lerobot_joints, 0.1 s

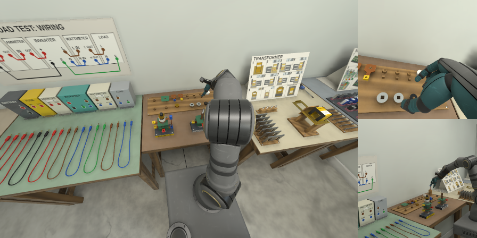R joints -37 14 -62 107 47 32 -14, 538 -97 158, 19 33 -92, 86 -51 0, 28, tips 13 11 104, 13 67 105, 5 37 62. Torso joints 475. Base. Head -10 52. Camera 13 146 613, 61 -11 -79, -17 -99 0
{"j1.pos": -37.5, "j2.pos": 13.9, "j3.pos": -62.2, "j4.pos": 107.3, "j5.pos": 47.2, "j6.pos": 31.9, "j7.pos": -14.4, "grip.pos": 35, "thumb_x.pos": 12.8, "thumb_y.pos": 11.3, "thumb_z.pos": 104.4, "index_x.pos": 12.9, "index_y.pos": 66.9, "index_z.pos": 105.2, "middle_x.pos": 5.3, "middle_y.pos": 36.9, "middle_z.pos": 62.4, "t1.pos": 475.5, "forward.pos": 0.0, "left.pos": 0.0, "turn_left.pos": 0.0, "pan.pos": -9.9, "tilt.pos": 52.1}

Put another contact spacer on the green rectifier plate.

{"j1.pos": -18.7, "j2.pos": 24.3, "j3.pos": -47.9, "j4.pos": 102.8, "j5.pos": 67.3, "j6.pos": 37.1, "j7.pos": -37.6, "grip.pos": 35, "thumb_x.pos": 12.6, "thumb_y.pos": 11.1, "thumb_z.pos": 104.5, "index_x.pos": 12.5, "index_y.pos": 66.6, "index_z.pos": 105.2, "middle_x.pos": 5.3, "middle_y.pos": 37.1, "middle_z.pos": 62.4, "t1.pos": 475.4, "forward.pos": -0.2, "left.pos": -0.1, "turn_left.pos": 0.0, "pan.pos": -9.9, "tilt.pos": 52.1}
